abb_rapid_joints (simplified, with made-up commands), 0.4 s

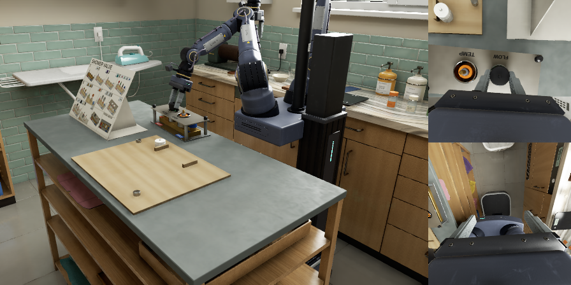R joints -42 10 -3 90 -15 92 39, 348 -81 366, 0 0 -100, 0 -100 0, 110. L joints -44 67 -98 126 61 41 7, 339 402 104, 3 39 -92, 100 -7 1, 41. Torso joints 562. Base. Camera -947 1272 563, 70 -60 -38, -65 -76 1
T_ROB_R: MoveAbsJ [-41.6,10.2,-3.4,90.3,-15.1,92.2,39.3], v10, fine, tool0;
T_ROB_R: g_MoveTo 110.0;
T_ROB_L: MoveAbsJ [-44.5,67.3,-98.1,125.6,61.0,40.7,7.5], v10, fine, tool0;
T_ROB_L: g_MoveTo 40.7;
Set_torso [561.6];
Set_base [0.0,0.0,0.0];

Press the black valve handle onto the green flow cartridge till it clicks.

T_ROB_L: MoveAbsJ [-44.5,67.3,-98.2,125.6,60.9,40.8,7.5], v10, fine, tool0;
T_ROB_L: g_MoveTo 55.7;
Set_base [0.1,0.0,0.0];
